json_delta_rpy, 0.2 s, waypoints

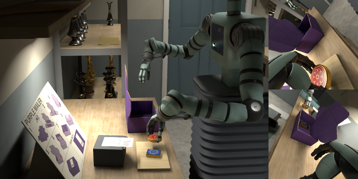R 400 -227 939, 0 0 -100, 53 85 0, 55, tips 13 5 105, 18 73 105, 3 73 105. L 419 323 859, 23 9 -97, -35 94 0, 45, tips 13 -5 105, 18 -64 105, 3 -61 105. Base. Camera 578 1565 1452, -6 -95 -30, -100 7 0

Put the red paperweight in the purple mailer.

{"right": {"position": {"x": -0.8, "y": -0.2, "z": 0.2}, "rotation": {"roll": 0.2, "pitch": -0.1, "yaw": 0.0}, "thumb": {"thumb_x": 0.0, "thumb_y": -0.2, "thumb_z": 0.0}, "index": {"index_x": 0.0, "index_y": 0.2, "index_z": 0.0}, "middle": {"middle_x": 0.0, "middle_y": 0.6, "middle_z": 0.0}}, "left": {"position": {"x": 5.0, "y": -66.7, "z": 71.7}, "rotation": {"roll": 0.0, "pitch": 0.5, "yaw": -0.3}, "grip": 0.39, "thumb": {"thumb_x": 2.4, "thumb_y": -42.6, "thumb_z": -11.2}, "index": {"index_x": -0.5, "index_y": 27.8, "index_z": -9.1}, "middle": {"middle_x": 0.6, "middle_y": 14.5, "middle_z": -5.1}}, "base": {"forward": -0.3, "left": 0.0, "turn_left": 0.0}}
